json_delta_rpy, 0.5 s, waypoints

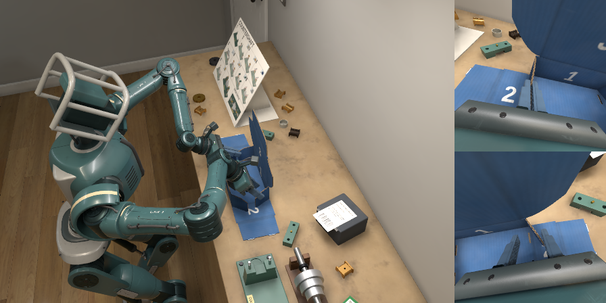R 528 -108 62, 58 -5 -82, 0 -100 6, 45. L 507 104 46, 87 -2 -50, -2 -100 1, 2. Base. Camera 281 -1058 1203, 11 71 -69, 97 -22 -7

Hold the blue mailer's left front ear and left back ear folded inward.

{"right": {"position": {"x": -34.0, "y": -41.4, "z": 35.4}, "rotation": {"roll": -4.6, "pitch": 16.0, "yaw": 38.5}}, "left": {"position": {"x": 0.2, "y": -0.1, "z": -0.9}, "rotation": {"roll": -0.1, "pitch": 0.0, "yaw": 0.0}, "grip": 0.00}, "base": {"forward": 0.1, "left": 0.0, "turn_left": 0.0}}
